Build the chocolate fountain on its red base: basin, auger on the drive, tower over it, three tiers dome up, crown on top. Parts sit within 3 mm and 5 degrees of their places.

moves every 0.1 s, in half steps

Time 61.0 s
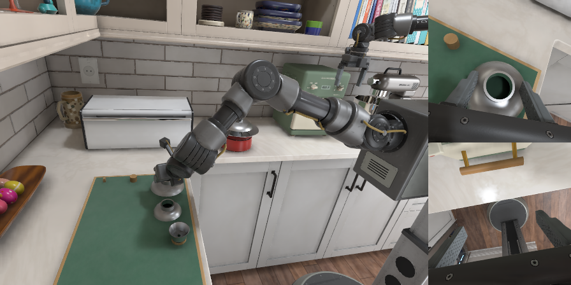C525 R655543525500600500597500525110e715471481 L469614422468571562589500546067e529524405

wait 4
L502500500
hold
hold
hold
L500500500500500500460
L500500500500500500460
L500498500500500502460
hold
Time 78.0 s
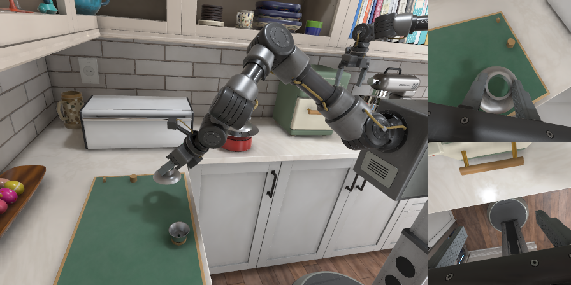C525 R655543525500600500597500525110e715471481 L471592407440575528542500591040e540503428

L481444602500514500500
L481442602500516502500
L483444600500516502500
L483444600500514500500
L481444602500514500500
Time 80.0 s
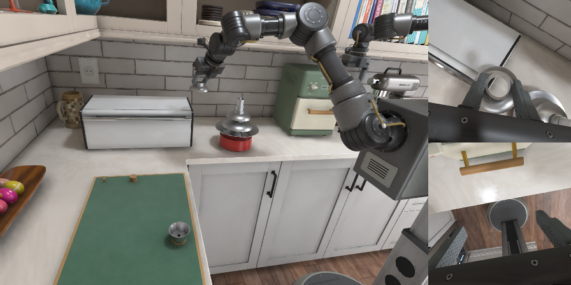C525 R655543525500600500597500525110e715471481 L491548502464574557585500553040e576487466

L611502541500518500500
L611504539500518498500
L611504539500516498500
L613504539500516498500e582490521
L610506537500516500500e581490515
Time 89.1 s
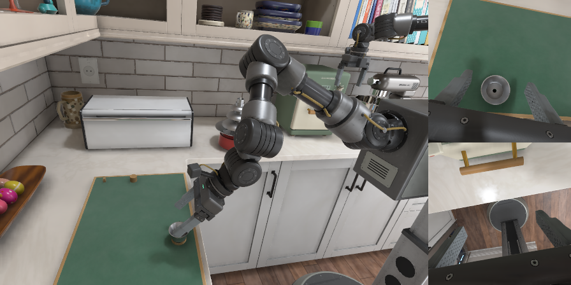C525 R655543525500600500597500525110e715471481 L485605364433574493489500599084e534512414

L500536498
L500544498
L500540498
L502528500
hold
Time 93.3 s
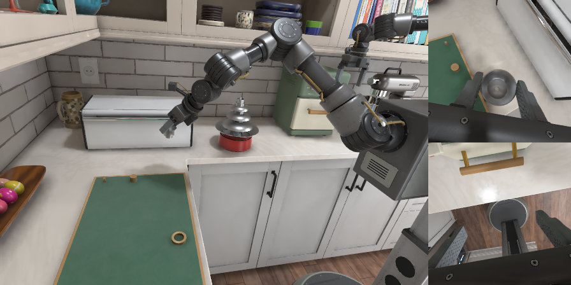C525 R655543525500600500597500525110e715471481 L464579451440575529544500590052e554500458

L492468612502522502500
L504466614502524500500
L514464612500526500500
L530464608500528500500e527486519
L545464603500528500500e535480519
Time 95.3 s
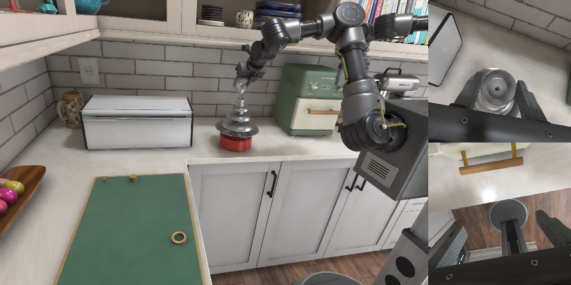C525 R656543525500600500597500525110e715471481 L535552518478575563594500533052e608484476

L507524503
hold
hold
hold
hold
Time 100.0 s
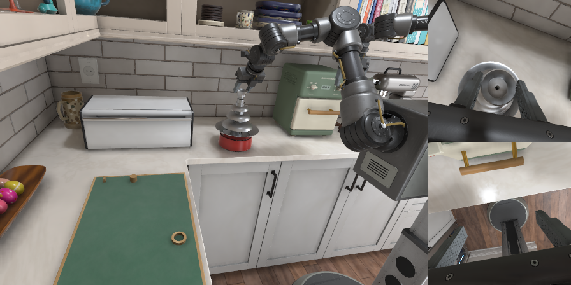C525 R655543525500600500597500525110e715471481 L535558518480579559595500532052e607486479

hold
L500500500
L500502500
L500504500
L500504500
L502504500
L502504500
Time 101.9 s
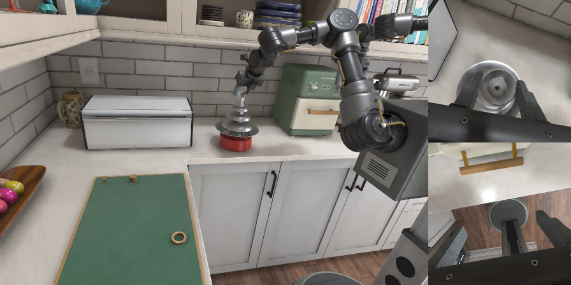C525 R655543525500600500597500525110e715471481 L535561519480578559595500532052e606488481

hold
L500500500
hold
hold
hold
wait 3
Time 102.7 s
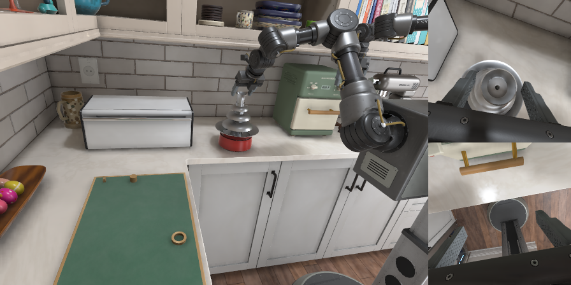C525 R655543525500600500597500525110e715471481 L535561519480579558595500532072e607488481

L501490496500500500528
L504482489
L506466480e506472470
L505454468e507454447
L498448445e500448436
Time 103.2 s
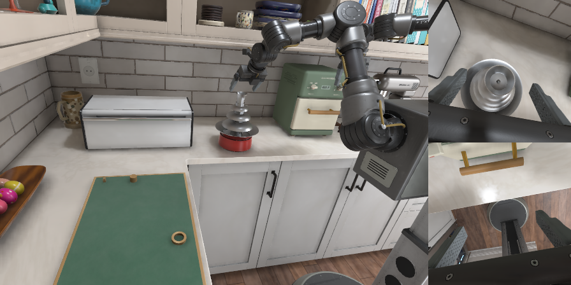C525 R655543525500600500597500525110e715471481 L536554514480579558595500532100e608483475

L492454424
L483466412
L477478413
L477486421
L482488434
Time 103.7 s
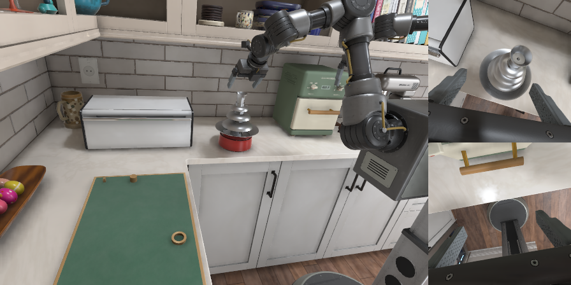C525 R655543525500600500597500525110e715471481 L531547493480579558595500532100e604474462

L487492452
L494494471
L497498486
hold
hold
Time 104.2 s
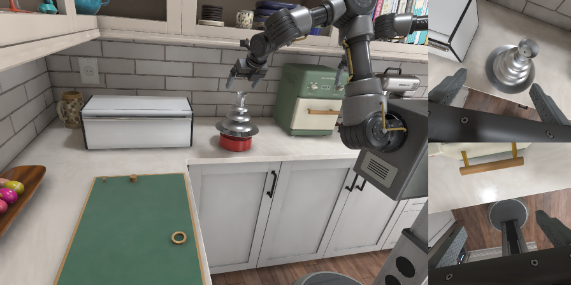C525 R655543525500600500597500525110e715471481 L530546488480579558595500532100e601472458

hold
hold
L502498500
hold
hold
hold
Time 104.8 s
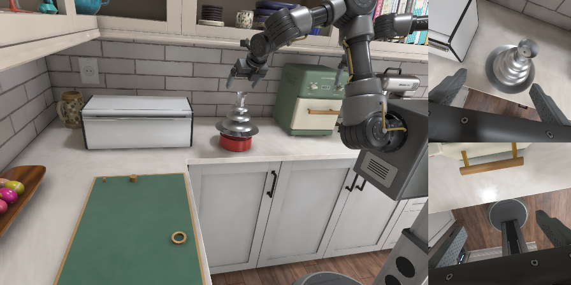C525 R655543525500600500597500525110e715471481 L530546488480579558595500532100e601472458

hold
L500500500
hold
hold
hold
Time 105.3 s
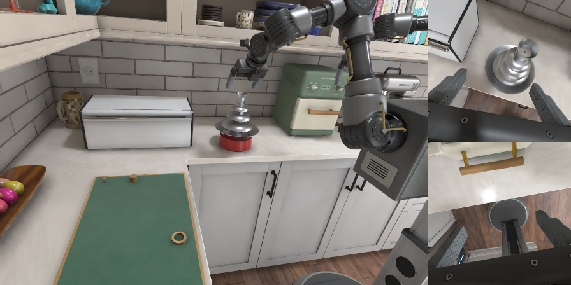C525 R655543525500600500597500525110e715471481 L530546488480579558595500532100e601472458

done
